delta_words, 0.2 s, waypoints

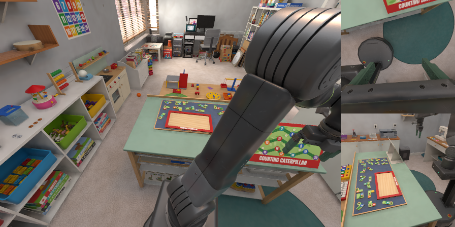R 505 428 275, 0 100 0, 96 0 -26, 110. Base. Head 15 41. Camera 1542, 1 65 76, 100 -1 0

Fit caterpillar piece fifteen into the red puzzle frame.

R right 1 B550524534
